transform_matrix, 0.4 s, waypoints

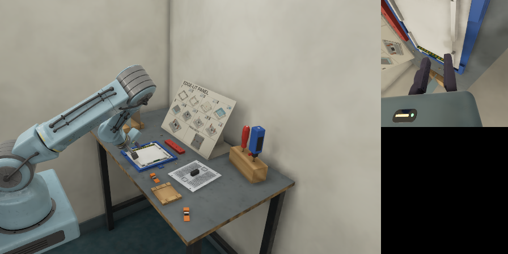R 508 190 848, 57 20 -79, -79 -13 -60, 26. Base. Camera 71 -796 1481, 55 72 -43, 81 -59 4
matrix: 0.225 -0.789 0.572 0.508 -0.970 -0.129 0.204 0.190 -0.087 -0.601 -0.794 0.848; gripper: 0.026
base: 0.000 0.000 0.000

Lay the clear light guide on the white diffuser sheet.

matrix: 0.426 -0.470 0.773 0.514 -0.888 -0.382 0.257 0.203 0.174 -0.796 -0.580 0.851
base: 0.000 0.000 0.001
